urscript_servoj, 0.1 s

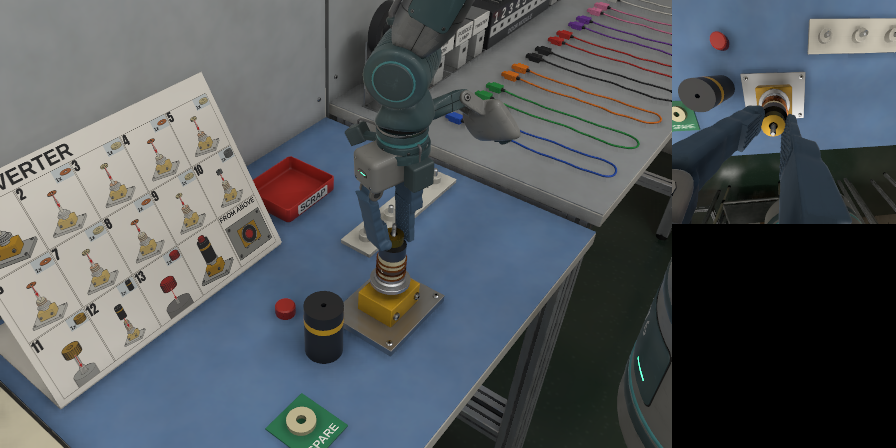R joints 7 40 117 -7 25 -143, 492 -69 150, -5 -5 -100, -60 -80 7, 26. Torso joints 337. Base. Camera 334 632 748, 26 -73 -64, -94 -34 1
servoj([0.1181, 0.6961, 2.0435, -0.1301, 0.4446, -2.4933])
rq_move(182)
set_torso([0.337])
set_base([0.000, 0.000, 0.0000])

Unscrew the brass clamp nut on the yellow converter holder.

servoj([0.1148, 0.6904, 2.0543, -0.1748, 0.4064, -2.8421])
rq_move(210)
